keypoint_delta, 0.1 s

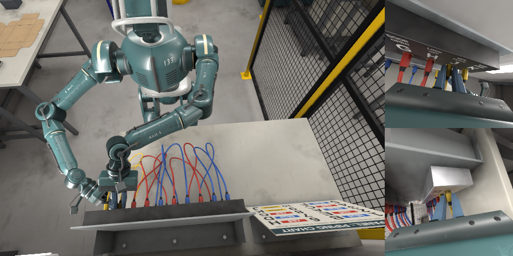R -312 811 89, 74 46 -49, -54 84 -4, 14. L -255 663 88, -13 75 -65, -97 -22 -7, 14. Base. Camera 887, -2 87 49, 100 2 0

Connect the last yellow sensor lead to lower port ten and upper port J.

R499500501494511501509488502 L500499503513503501486497499 B500500500
